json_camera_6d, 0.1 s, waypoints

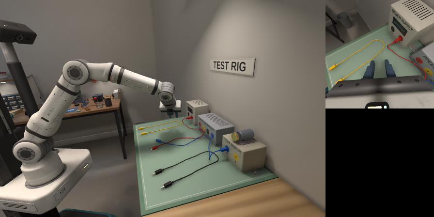R 64 41 878, 21 54 81, 97 -1 -25, 28. Camera 442, -9 -94 -33
{"arm": {"position": [0.064, 0.041, 0.878], "rotation": [0.129, -0.840, 0.527, 0.968, -0.008, -0.251], "gripper": 0.028}}

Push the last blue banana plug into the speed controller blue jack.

{"arm": {"position": [0.033, 0.061, 0.848], "rotation": [-0.252, -0.809, 0.532, 0.964, -0.162, 0.210], "gripper": 0.028}}
